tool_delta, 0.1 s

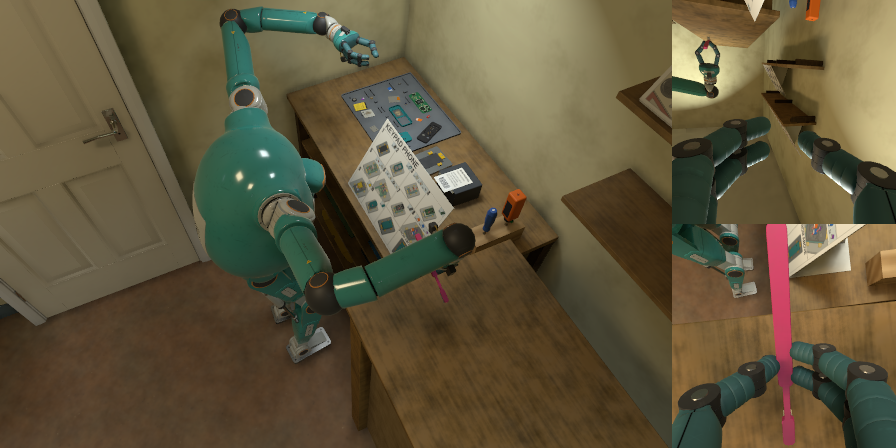R 211 1113 647, -7 96 27, 94 -3 34, 7, tips 0 -12 145, 12 12 146, -12 12 146. L 76 994 1347, 65 1 -76, 76 1 65, 22, tips 0 20 146, 12 -19 147, -12 -19 147. Base. Camera 2275, -2 82 58, 100 3 0

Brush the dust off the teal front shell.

R499500500500500500493t500525486i500479490m500479490 L500500501500500500500t500500500i500500500m500500500 B500492553
